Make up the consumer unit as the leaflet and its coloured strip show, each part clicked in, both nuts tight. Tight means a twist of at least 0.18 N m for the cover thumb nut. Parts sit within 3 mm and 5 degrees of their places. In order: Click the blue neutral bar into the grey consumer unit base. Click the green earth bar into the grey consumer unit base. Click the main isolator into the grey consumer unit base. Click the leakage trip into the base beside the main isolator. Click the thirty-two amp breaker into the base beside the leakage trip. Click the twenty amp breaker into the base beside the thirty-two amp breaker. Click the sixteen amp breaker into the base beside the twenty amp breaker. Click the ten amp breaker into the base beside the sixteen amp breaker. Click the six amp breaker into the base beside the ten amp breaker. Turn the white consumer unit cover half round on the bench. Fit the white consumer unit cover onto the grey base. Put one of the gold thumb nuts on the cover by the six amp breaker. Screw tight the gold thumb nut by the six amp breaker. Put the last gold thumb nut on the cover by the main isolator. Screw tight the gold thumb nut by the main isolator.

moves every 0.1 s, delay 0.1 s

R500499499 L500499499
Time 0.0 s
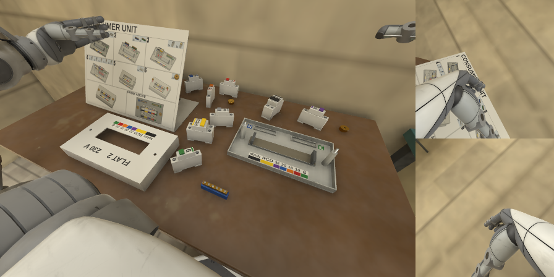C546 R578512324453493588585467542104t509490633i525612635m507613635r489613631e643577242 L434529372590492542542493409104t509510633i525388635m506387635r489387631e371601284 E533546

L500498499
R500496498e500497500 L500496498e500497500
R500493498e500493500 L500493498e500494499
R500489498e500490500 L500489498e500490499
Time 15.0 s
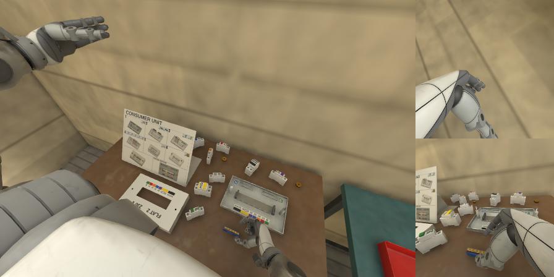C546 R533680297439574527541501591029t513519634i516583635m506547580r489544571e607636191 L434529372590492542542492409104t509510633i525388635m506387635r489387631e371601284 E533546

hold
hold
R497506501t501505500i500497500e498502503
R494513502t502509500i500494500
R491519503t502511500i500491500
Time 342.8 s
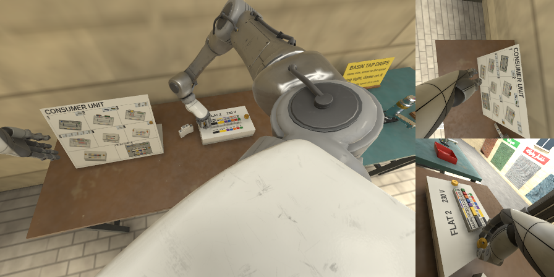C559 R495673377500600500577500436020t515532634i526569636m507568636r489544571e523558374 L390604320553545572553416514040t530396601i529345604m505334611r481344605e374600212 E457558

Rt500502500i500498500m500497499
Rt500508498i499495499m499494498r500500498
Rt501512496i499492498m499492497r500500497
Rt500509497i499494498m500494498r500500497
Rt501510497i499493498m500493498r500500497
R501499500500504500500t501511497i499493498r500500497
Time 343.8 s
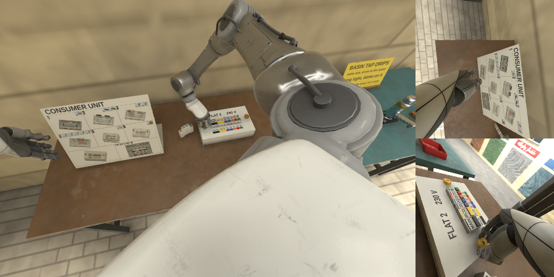C559 R495673377500600500565500424017t516534634i526568635m506566636r489544565e526560374 L390604320553545572553416514040t530396601i529345604m505334611r481344605e374600212 E457558

R501499499500547500500t501515496
R501499499501551501500t501515496r500501498
R501499499501553501500t500513496i499492497m500494497
R502499500500553501500t500511497i499494498m500495498r499501499
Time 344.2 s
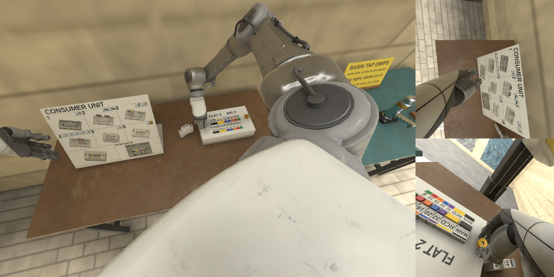C559 R495673377500600500505500400017t516533634i526567636m507565636r489545561e541562375 L390604320553545572553416514040t530396601i529345604m505334611r481344605e374600212 E457558

R502499499500553501500t500509497i499495498m500496498r499501499
R501499499500554501500t500509498
R501499499500554502500t500510497
R502499499500553502500t501514496i498493498m500494498
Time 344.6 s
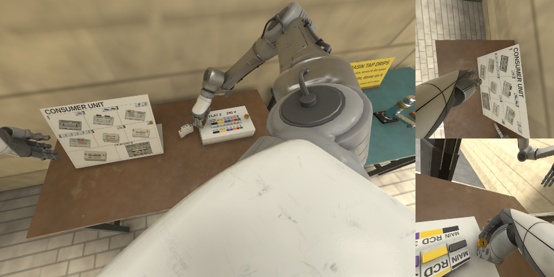C559 R495673377501600500432501426017t516533634i526567635m507566635r488546560e561561372 L390604320553545572553416514040t530396601i529345604m505334611r481344605e373601212 E457558

R501499498501553501500t501516495i498492498m500493498
R500500497501553501500t501516495
R501499497500554501500t501516495
R502499498500553500500t501515496i499493498m499494498
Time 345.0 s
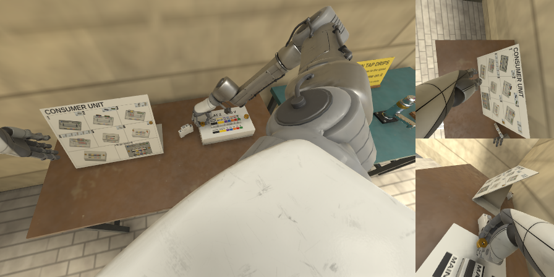C559 R495673378500600500400500497017t516533634i526567635m507565635r488546560e580563366 L390604320553545572553416514040t530396601i529345604m505334611r481344605e373601212 E457558

R501500497501553500500t501514496
R500500497501554500500t500513497i499493498m500494498e505536487
R500499498501554501500t500512497m500495498
R499500498501553500500t500511497i498494498e482538496
